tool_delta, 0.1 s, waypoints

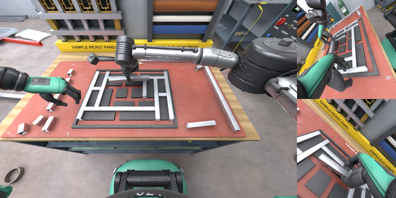R -96 353 365, 0 100 0, -14 0 99, 16, tips 15 32 124, 24 63 125, 6 62 125, -10 43 56, -22 42 51. L -325 350 218, -1 100 1, -91 0 -41, 30, tips 15 -25 124, 24 -69 125, 7 -69 125, -10 -40 66, -21 -39 60. Base. Head 0 41. Camera 427, 0 83 56, 100 0 0

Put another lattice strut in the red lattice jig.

R534495515500500517485t501512497i499494498m500494498r500500500l500500500 L516572502500501530499t500500500i500502500m500502500r500499499l500500500 B500500500 E504495
